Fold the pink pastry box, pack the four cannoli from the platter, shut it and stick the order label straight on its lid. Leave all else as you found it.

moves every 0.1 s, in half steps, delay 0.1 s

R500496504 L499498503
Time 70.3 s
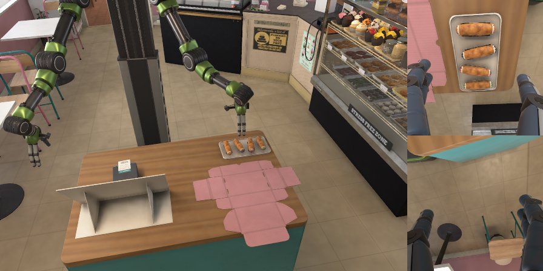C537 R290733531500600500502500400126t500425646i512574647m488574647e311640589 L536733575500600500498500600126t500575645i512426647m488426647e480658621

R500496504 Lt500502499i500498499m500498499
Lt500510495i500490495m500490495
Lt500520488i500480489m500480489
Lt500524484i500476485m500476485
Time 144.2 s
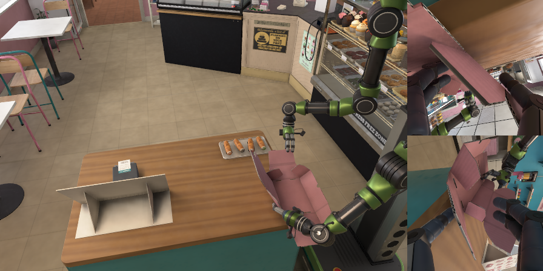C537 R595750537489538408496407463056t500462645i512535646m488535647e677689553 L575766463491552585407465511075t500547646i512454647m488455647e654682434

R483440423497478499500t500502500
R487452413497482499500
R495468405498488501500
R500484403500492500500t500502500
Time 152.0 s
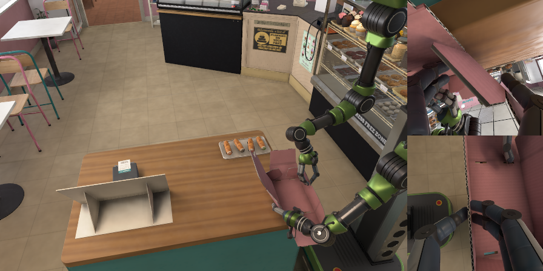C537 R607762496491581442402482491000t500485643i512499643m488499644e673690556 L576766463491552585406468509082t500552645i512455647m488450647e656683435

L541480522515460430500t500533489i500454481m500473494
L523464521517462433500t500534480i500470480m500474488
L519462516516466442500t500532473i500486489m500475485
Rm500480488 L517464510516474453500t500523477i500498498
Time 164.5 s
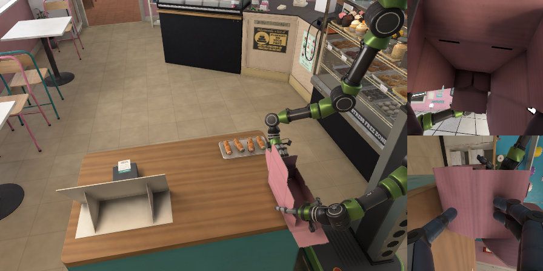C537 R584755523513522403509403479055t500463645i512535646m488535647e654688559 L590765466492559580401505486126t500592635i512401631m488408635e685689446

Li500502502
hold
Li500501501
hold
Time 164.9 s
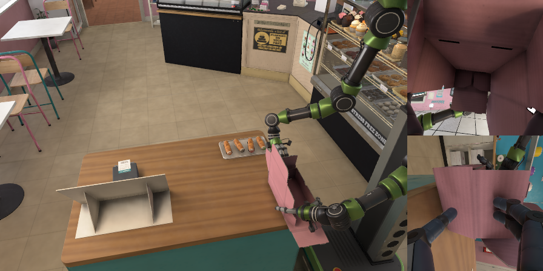C537 R584755523513522403509403479055t500463645i512535646m488535647e654688559 L590765466491559580401504486126t500592635i512400631m488408635e685689446

Li500502501
R502498493504500499500
R504490473514498499500
R508484454526498501500
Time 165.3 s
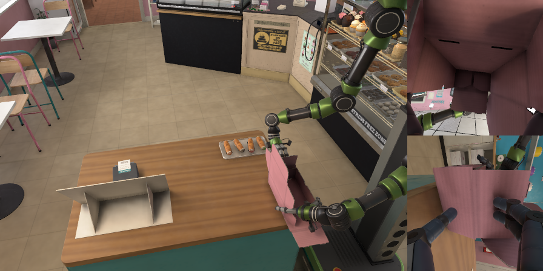C537 R584755523513522403509403479055t500463645i512535646m488535647e655688559 L590765466492559580401504486126t500592635i512401631m488408635e685689446

R506482450536500505500i500501501
R505486459541502512500
R503488471543504515500
R502492478543504517500i500501500
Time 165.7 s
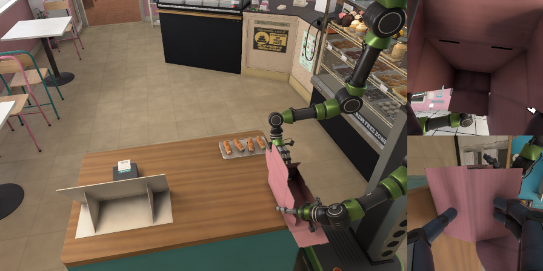C537 R585753516513540409511409461055t500463645i512535647m488535647e662689556 L590765466491559580401504486126t500592635i512401631m488408635e685689446

R502494482542504518500
R502498482542504520500
R502502484540506521500
R502504484541506522500
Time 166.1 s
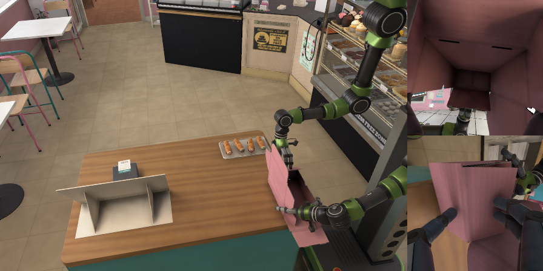C537 R585753513506563423518423439055t500463645i512535647m488535647e669689555 L590765466491559580401504486126t500591635i512401631m488408635e685689446

R504510483539506523500
R503512486535506523500
R503508490524506516500
hold
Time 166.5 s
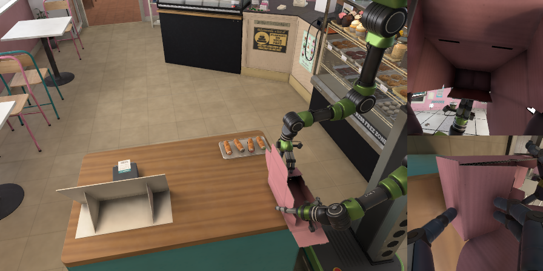C537 R585755511494580440525443422055t500463645i512536647m488535647e674689557 L590765466491559580401504486126t500591635i512401631m488408635e685689446

hold
hold
R502502499 L500500500500500500500
Ri500499500
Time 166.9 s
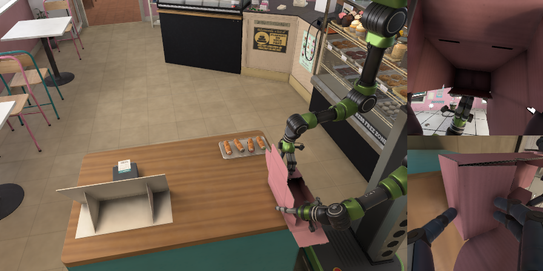C537 R585755510490582444526448419055t500463645i512536647m488535647e675689557 L590765466491559580401504486126t500591635i512401631m488408635e685689446

hold
Lt500497502i500504503m500506504
hold
Ri500499500 L502500499500500500500t500497502
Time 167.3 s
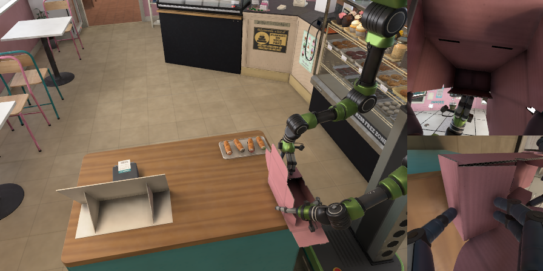C537 R585755510490582444526448419055t500463645i512536647m488535647e675689557 L590765466492560580401505486126t500591635i512402631m488409635e685689446

Li500502501
L500500500
hold
Lm500503501
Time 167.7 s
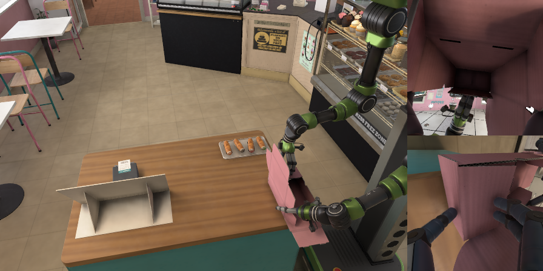C537 R585755510490582444526448419055t500463645i512536647m488535647e675689557 L590764466492560580401505486126t500589636i512405633m488410637e685689446

Ri500498500 Lt500499500m500501500
Lt500501499i500498499m500498499
Lt500503497i500496498m500497498
Lt500505497i500495497m500496498
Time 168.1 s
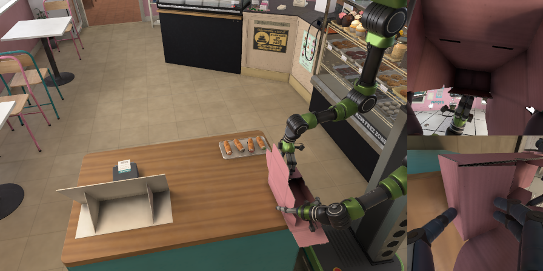C537 R585755510490582444526448419055t500463645i512536646m488535647e675689557 L590764466492560580401505486126t500589636i512404633m488410636e685689446

Lt500510494m500491495
Lt500511493i500498498m500491494
Lt500509494i500498499m500495497
L503500501t500505496i500498499
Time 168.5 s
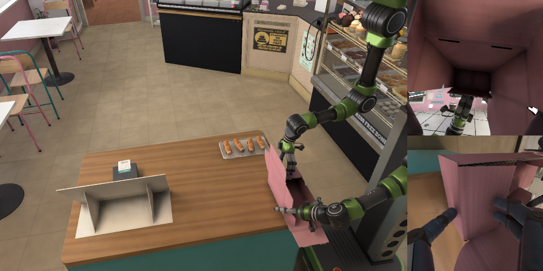C537 R585755510490582444526448419055t500463645i512536646m488535647e675689557 L590764466492560580401505486126t500600629i512399629m488401631e685689446

L505498502502496499500t500503497i500499499
R502504499505500502500 L508498503504490499500t500496504i500505504m500503503
R503512497517504510500 L510494505503488497500t500493506i500506505m500504503
R504522494527508519500i500497500 L510492505503488497500i500504503
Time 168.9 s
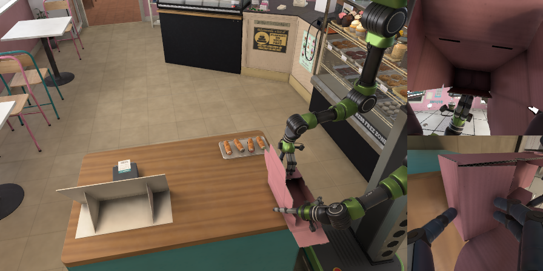C537 R585756510490582444526448418055t500463645i512536646m488535647e675689557 L590764466490559580401505484126t500605625i512397628m488400630e686690446

R507528495534510525500 Lt500496503i500502501
R506526498531510524500i500497501 Lt500499500
R504518499 Li500501501m500501501
Lt500499501i500502502m500502501
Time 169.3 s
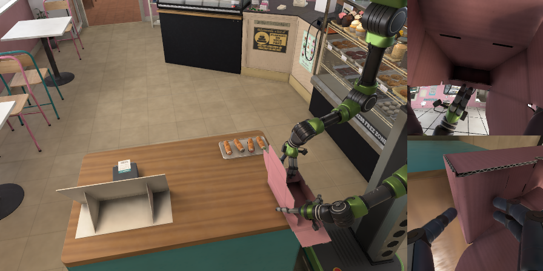C537 R585760510477589460527466410055t500463645i512535646m488535647e677689559 L591763467487558580403507479126t500599630i512401631m488403633e689690447

Lt500498501i500503502
R503502501501500502500i500499500 Lt500499501
Li500502501
hold
